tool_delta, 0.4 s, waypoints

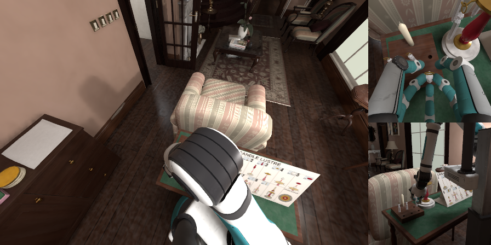R 36 798 274, 36 78 51, 11 51 -85, 33, tips 0 -30 147, 29 -10 147, 7 11 148, -18 25 146, -13 -3 148. Base. Camera 1705, 0 83 56, 100 0 0

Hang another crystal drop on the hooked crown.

R578521498483503517496t500500500i500500500m496496497r500499500l504503497 B500500500
